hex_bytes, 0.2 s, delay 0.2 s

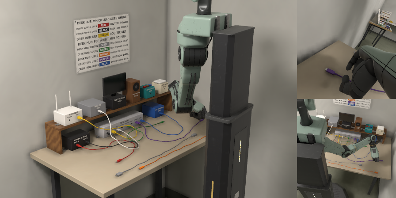R 314 948 2442, 16 95 27, 85 0 -52, 8, tips 22 37 128, 24 76 130, 8 52 90, -13 48 80. Base. Camera 1760, 0 32 95, 100 0 0

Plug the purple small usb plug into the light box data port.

8A28098B1800800800EEE800800800800800800800800800800800800800800800
